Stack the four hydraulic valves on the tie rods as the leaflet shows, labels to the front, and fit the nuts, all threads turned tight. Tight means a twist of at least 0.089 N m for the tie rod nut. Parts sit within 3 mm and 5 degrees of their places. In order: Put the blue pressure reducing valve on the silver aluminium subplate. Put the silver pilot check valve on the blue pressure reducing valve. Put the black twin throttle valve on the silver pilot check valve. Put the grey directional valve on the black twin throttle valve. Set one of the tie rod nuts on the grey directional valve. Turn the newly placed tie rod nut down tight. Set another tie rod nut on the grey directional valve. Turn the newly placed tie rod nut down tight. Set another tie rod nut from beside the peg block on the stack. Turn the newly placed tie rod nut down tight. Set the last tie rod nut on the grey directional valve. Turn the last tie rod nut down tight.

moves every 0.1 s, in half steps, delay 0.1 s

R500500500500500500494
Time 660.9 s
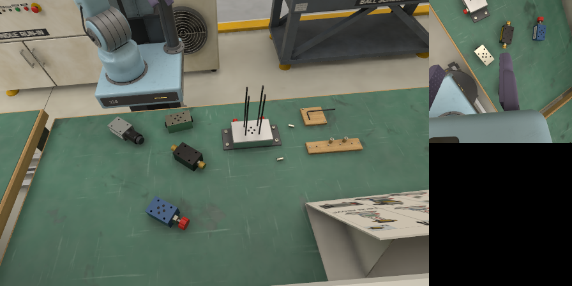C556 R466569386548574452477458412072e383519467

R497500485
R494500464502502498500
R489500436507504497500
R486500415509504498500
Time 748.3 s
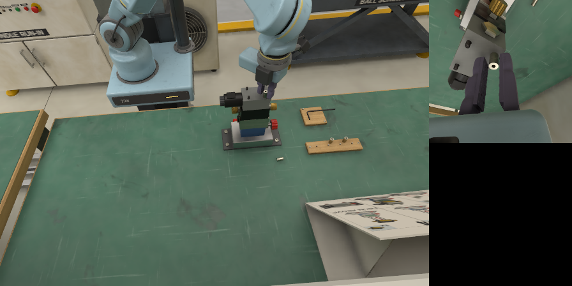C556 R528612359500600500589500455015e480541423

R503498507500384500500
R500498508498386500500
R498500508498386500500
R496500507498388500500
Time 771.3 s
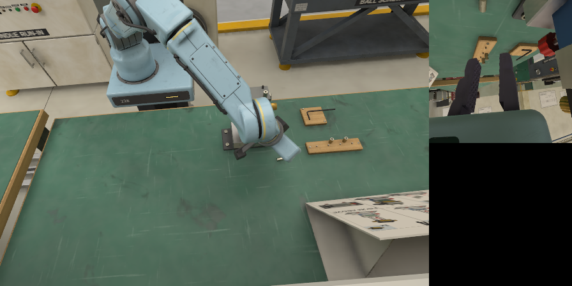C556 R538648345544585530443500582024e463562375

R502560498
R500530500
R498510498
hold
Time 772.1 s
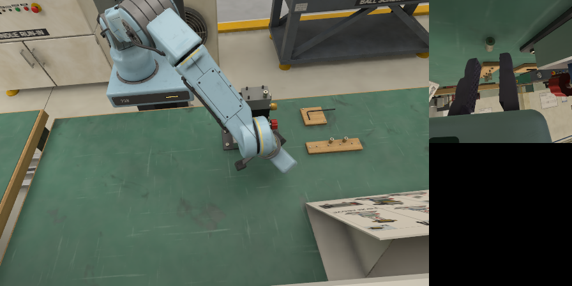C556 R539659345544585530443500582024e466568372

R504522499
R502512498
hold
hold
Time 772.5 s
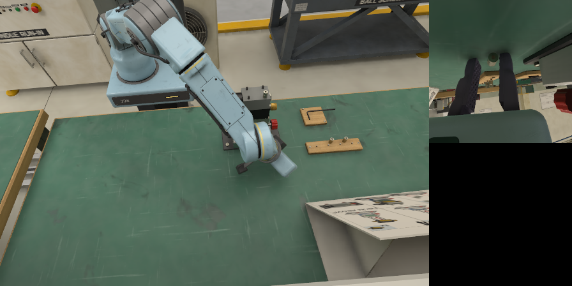C556 R540662345544585530443500582024e466571371

R500500500500500500476
hold
hold
hold
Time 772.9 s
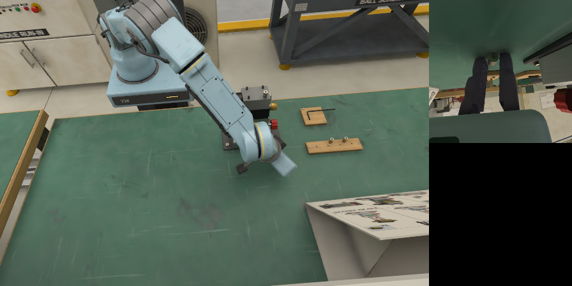C556 R540662345544585530443500582010e466570371

hold
hold
hold
hold
R500478500
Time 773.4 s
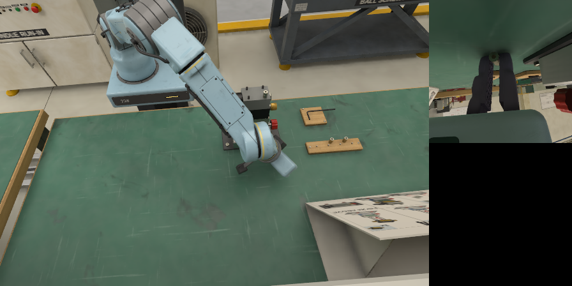C556 R540662345544585530443500582009e466570371

R500454500500500502500
R496428501491500512500
R491416504482500525500
R490404508476500534500
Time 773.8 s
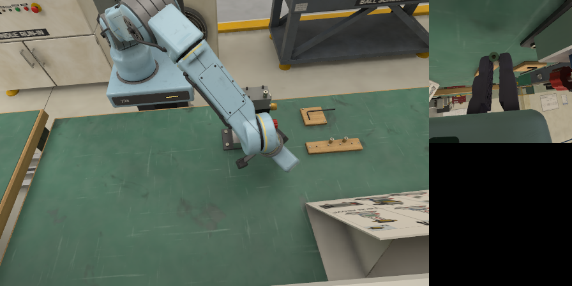C556 R539651345538589526444500583009e468560380

R487402505473500541500
R485398505472500545500
R484398507471500547500e542472579
R484398507469500547500e541482573
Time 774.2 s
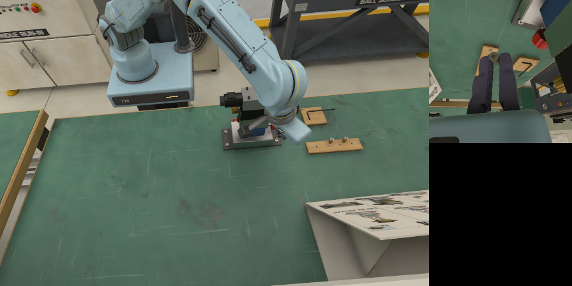C556 R536629346510599507444500583009e475551397

R483398511469500547500e537488565
R471402520467500550500e533488566
R461412537466500554500e528484576
R451438557463500555500
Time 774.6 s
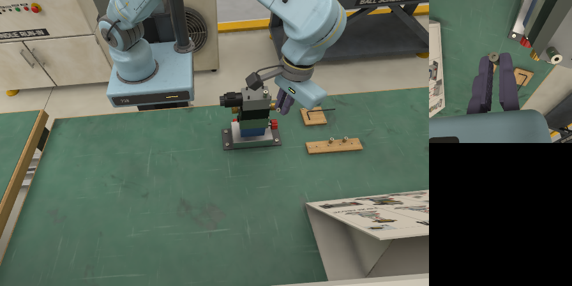C556 R531607349475595483444500583009e482547412

R441468571463500557500
R439496575463500555500
R444518568467500550500
R464534543473502541500
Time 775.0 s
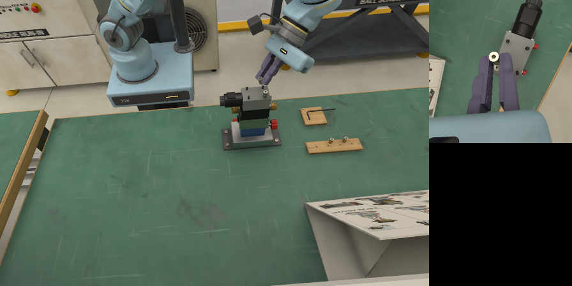C556 R519602364442571461444500583009e484542431

R484542519479500532500
R495532505489500520500
hold
hold
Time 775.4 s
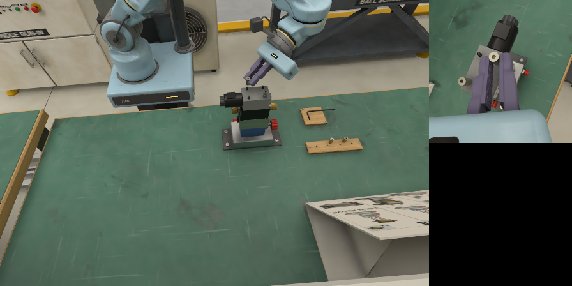C556 R515608368429553453445500583009e490547434

hold
hold
hold
R498508498
R498514498
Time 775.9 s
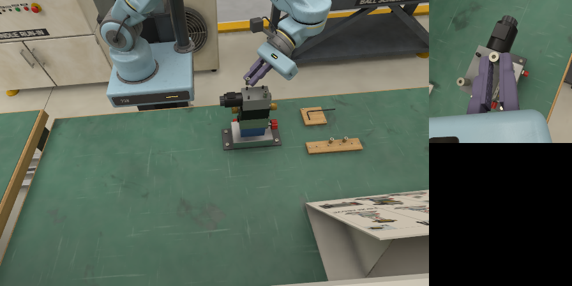C556 R515608368429553453444500583009e490547434

R498514500
R500510500
R500508500
R500508500
